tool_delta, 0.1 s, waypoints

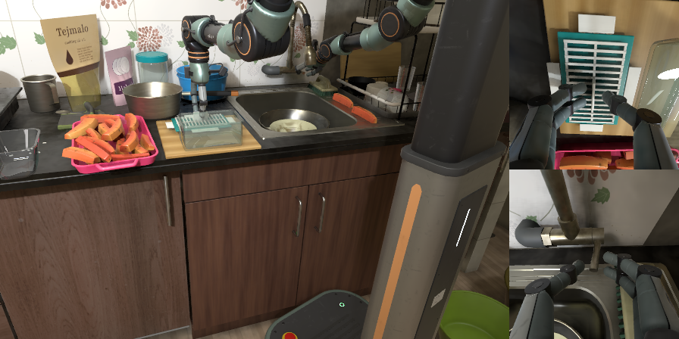R 217 337 1563, -29 55 78, 94 0 35, 26, tips 0 -22 146, 12 21 147, -12 21 147. L -153 360 1080, 0 100 0, 32 0 -95, 21, tips 0 20 145, 12 -19 146, -12 -19 146. Base. Camera 1238, 1 46 89, 100 -3 0

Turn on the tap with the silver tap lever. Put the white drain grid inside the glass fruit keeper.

R501499503500500500491t500505500i500494500m500494500 L500499500501500500493t500495500i500504500m500504500 B500499500
